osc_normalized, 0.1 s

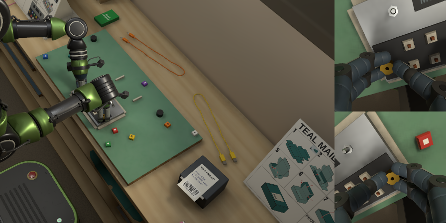R 402 -127 58, -1 0 -100, -48 -88 0, 4, tips 0 -11 145, 12 10 147, -12 10 147. L 400 18 57, 0 0 -100, -42 -91 0, 4, tips 0 11 144, 12 -8 145, -12 -13 146. Base. Camera -6 -851 1215, 42 42 -80, 80 -60 10

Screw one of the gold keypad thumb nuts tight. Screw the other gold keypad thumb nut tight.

[0.002, -0.003, 0.000, 0.007, -0.001, -0.146, 1.00, 0.000, 0.000, 0.000, 0.000, 0.000, 0.000, 0.000, 0.000, 0.000, -0.002, 0.003, 0.003, 0.000, -0.001, -0.144, 1.00, 0.000, 0.000, 0.000, 0.000, 0.000, 0.000, 0.000, 0.000, 0.000, 0.000, 0.000, 0.000]
